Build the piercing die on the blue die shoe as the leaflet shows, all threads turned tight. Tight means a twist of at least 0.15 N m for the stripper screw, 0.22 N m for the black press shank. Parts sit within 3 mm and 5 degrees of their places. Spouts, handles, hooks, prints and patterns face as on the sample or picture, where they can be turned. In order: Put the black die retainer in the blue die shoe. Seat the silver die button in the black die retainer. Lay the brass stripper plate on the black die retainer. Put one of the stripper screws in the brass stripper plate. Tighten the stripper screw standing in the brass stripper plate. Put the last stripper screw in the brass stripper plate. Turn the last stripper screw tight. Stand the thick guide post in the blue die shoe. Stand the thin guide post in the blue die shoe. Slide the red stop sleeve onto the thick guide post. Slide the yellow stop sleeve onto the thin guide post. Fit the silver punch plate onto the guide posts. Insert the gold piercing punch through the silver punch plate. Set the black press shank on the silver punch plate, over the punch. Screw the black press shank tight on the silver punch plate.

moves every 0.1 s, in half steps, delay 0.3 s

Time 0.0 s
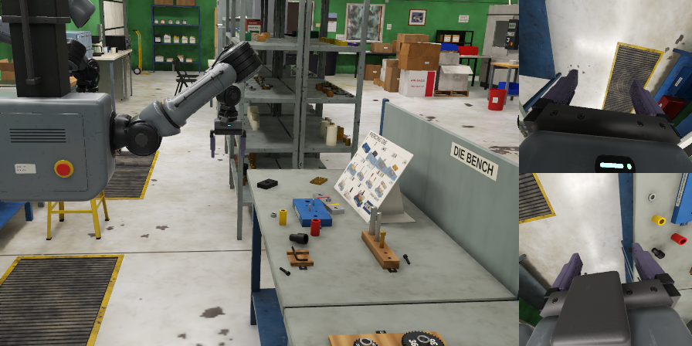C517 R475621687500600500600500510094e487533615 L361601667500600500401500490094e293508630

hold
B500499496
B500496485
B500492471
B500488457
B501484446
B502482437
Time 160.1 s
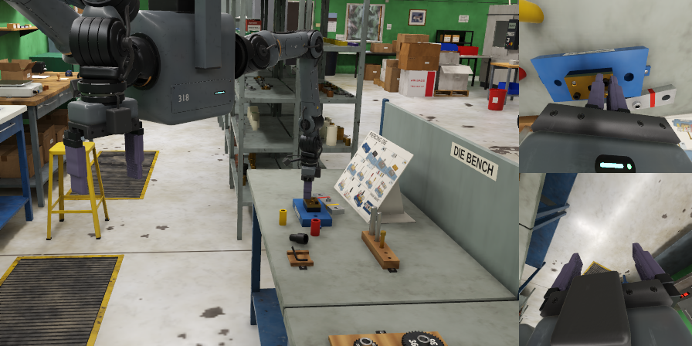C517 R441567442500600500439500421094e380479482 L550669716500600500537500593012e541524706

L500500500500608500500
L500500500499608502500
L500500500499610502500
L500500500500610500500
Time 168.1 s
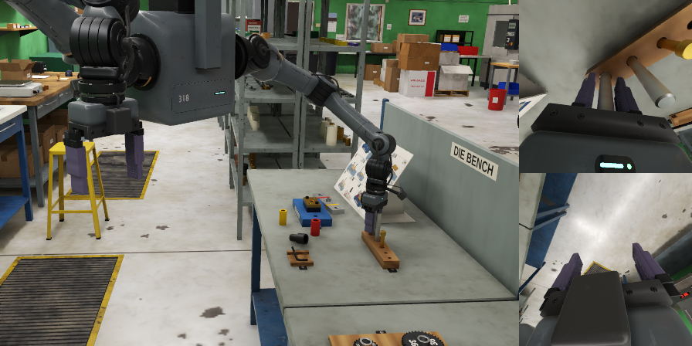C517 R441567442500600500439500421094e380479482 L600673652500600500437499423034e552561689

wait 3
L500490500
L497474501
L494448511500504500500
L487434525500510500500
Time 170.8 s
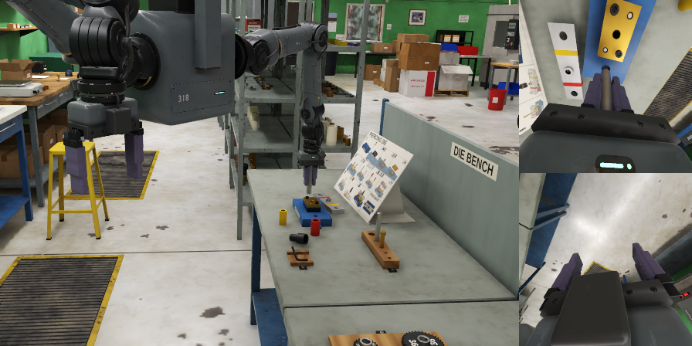C517 R441567442500600500439500421094e380479482 L552661728499600500401499487020e545519703

hold
hold
hold
hold
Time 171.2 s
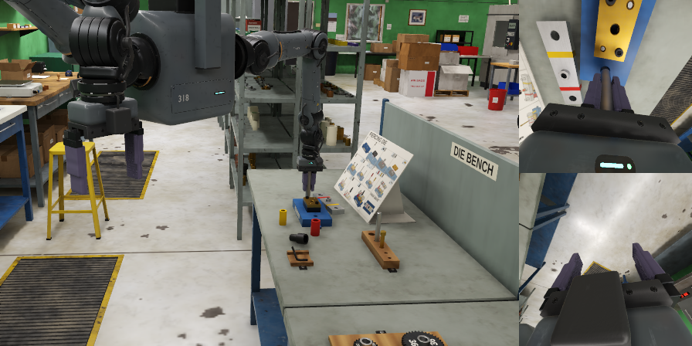C517 R441567442500600500439500421094e380479482 L552665728499600500400499490020e545523704

hold
L502504501
L502512501
L500514500
L499512502503500499500
L501512503
L502516501500500500500
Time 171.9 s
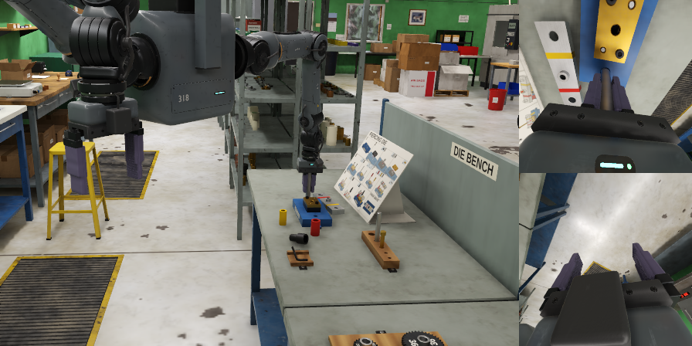C517 R441567442500600500439500421094e380479482 L552667728499600500400499490020e545525704

L500520500
L500528500
L500532500
L500532500
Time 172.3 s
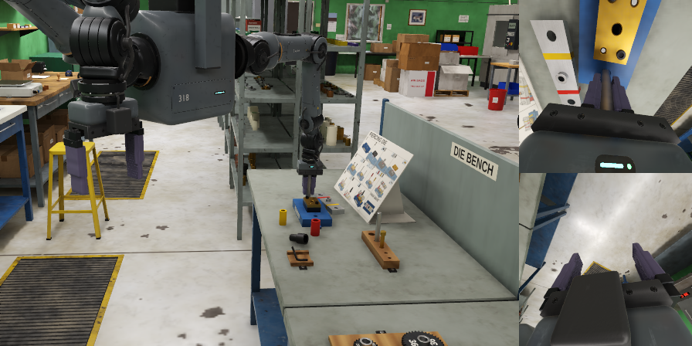C517 R441567442500600500439500421094e380479482 L552669729499600500400499490020e544527704

L498532499
hold
hold
L498528499503496497500
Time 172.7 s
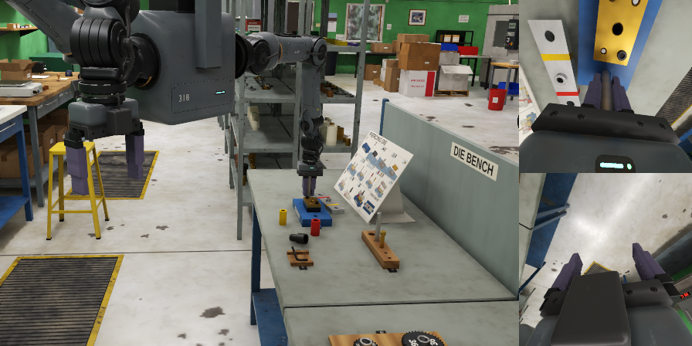C517 R441567442500600500439500421094e380479482 L552670729498600499400498490020e544529705

L500528500503490497500
L500528500504482499500
L500528500504474499500
L500526500503468497500
L500526500503464497500
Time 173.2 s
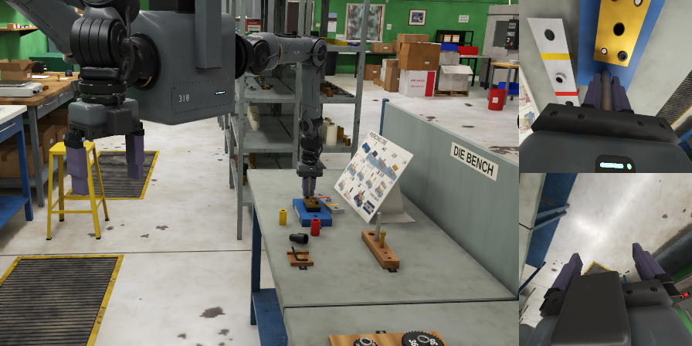C517 R441567442500600500439500421094e380479482 L552671729499600499401499487020e544529705

L500526500503464499500
L500524500503464499500
L500524500503462497500
L500524500503462497500
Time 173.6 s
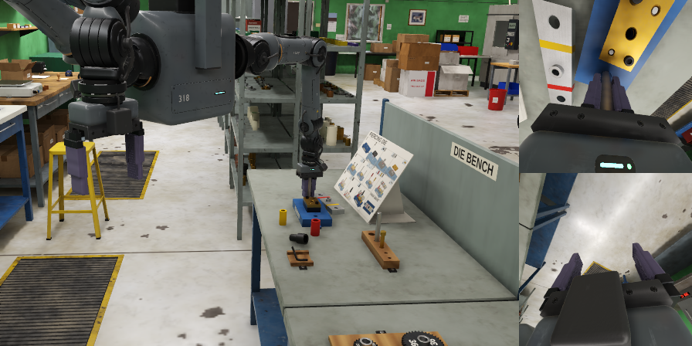C517 R441567442500600500439500421094e380479482 L552672729499600499407499463020e544530705

L500524500503462499500
L500524500503462499500
L500522500503462499500
L500522500503462499500
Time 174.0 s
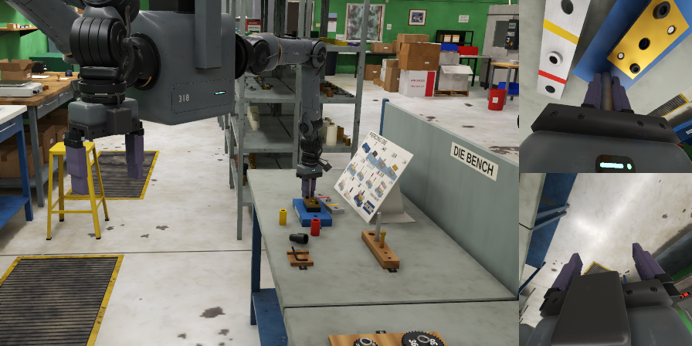C517 R441567442500600500439500421094e380479482 L552673729499600499418499443020e544531705

L500522500503466499500
L500522500503470499500
L500522500503476499500
L500520500503484499500
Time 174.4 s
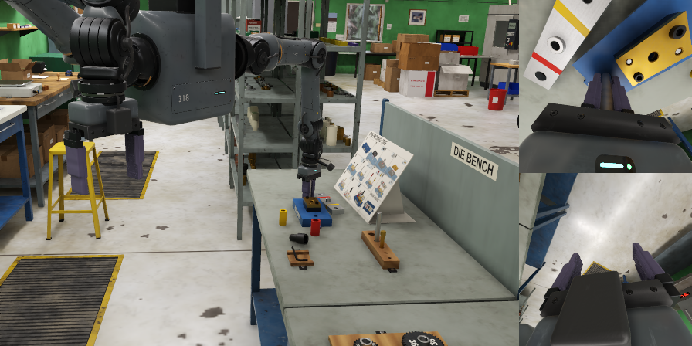C517 R441567442500600500439500421094e380479482 L552673728499600499436499423020e544532705

L500520500
hold
hold
L500520500503494499500
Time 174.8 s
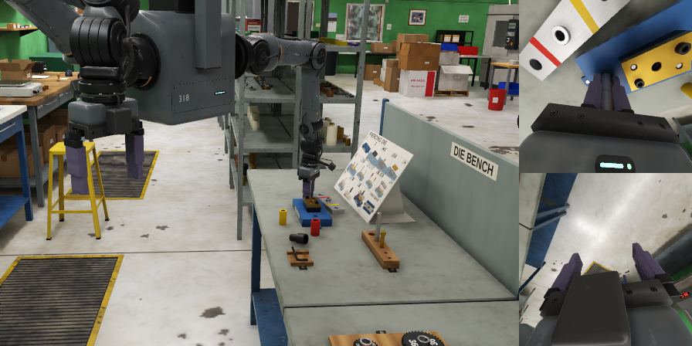C517 R441567442500600500439500421094e380479482 L552674728499600499450499414020e544532705

L500520500503488499500
L500520500503480499500
L500520500503472499500
L500520500503468499500
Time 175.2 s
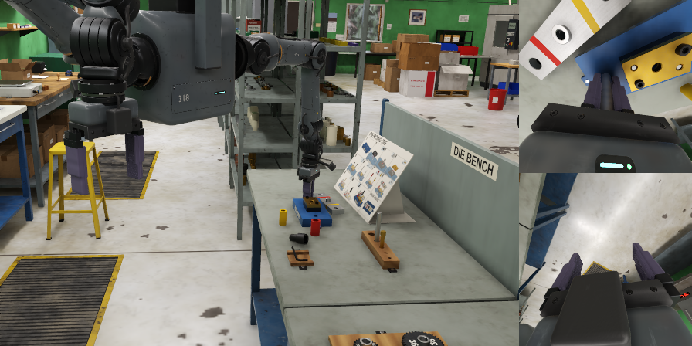C517 R441567442500600500439500421094e380479482 L552674728499600499451499413020e544532705

L500520500503464499500
L502520501503462499500
L502522501503460499500
L502522501503460499500
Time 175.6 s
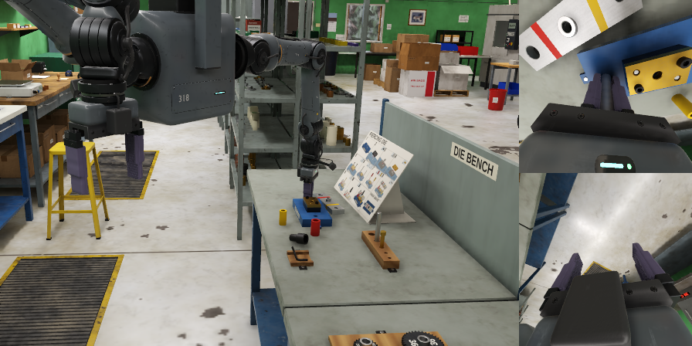C517 R441567442500600500439500421094e380479482 L552674728499600500467499406020e544532705

L499522502503460499500
L499524502503460499500
L501524503502460501500
L501526503502460501500
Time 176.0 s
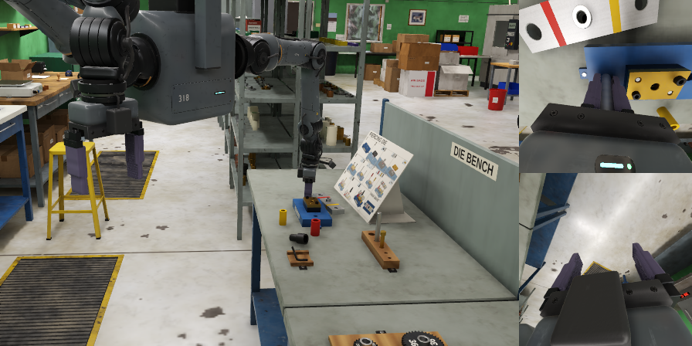C517 R441567442500600500439500421094e380479482 L552674728499600500496500400020e544532705

L501526503503460499500
L499526502503462499500
L499528502503466499500
L499528502502474501500
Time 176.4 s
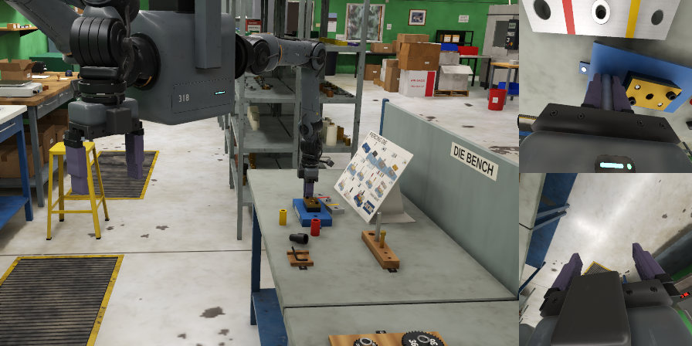C517 R441567442500600500439500421094e380479482 L552674728499600499519499402020e544532705

L499528502502482501500
hold
hold
L499520502
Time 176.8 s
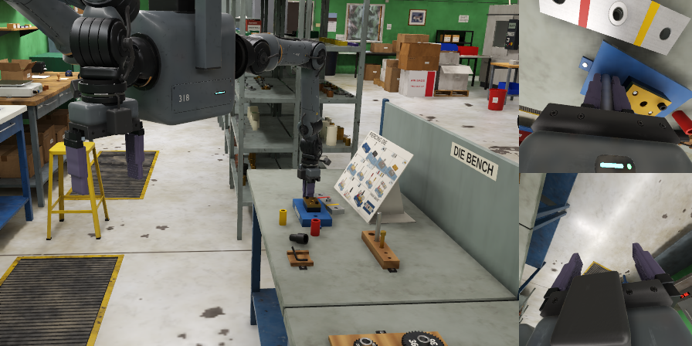C517 R441567442500600500439500421094e380479482 L552674728500600499539499408020e544532705

L499512502
L499502502
L499496502
L499494502
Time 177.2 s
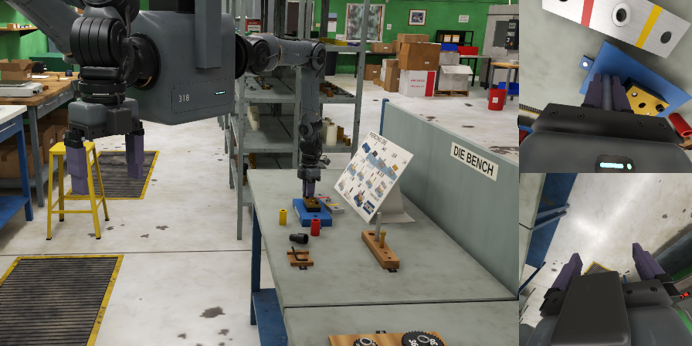C517 R441567442500600500439500421094e380479482 L552674728500600499542500409020e544532705

hold
L499494502502498501500
hold
L499496502502498501515
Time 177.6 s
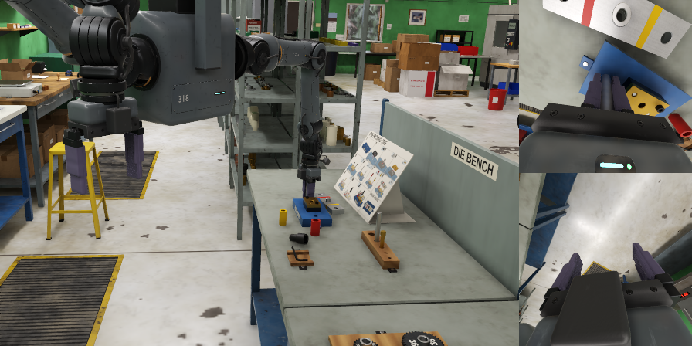C517 R441567442500600500439500421094e380479482 L552674728500600500543500410020e544532705

hold
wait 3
L500498500500500500500
hold
L500502500
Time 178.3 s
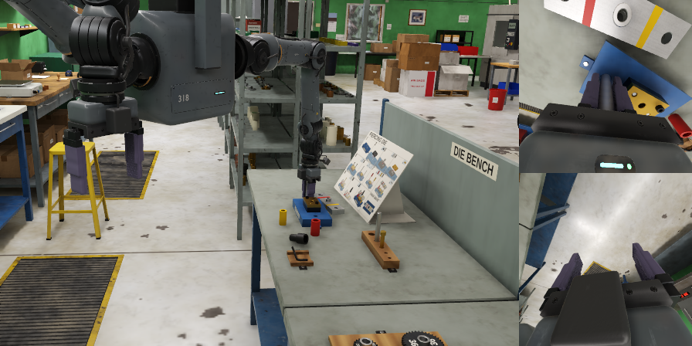C517 R441567442500600500439500421094e380479482 L552674729500600500543501410032e544532705

hold
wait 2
L500488500
L500470500
L502444501
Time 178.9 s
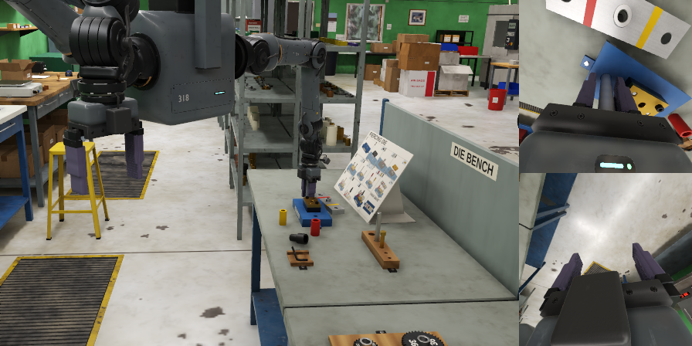C517 R441567442500600500439500421094e380479482 L552673729500600500543501410035e544531705

L500424500
L501410498500496500500e494414492
L504412493500490500497
L515434475498478499500
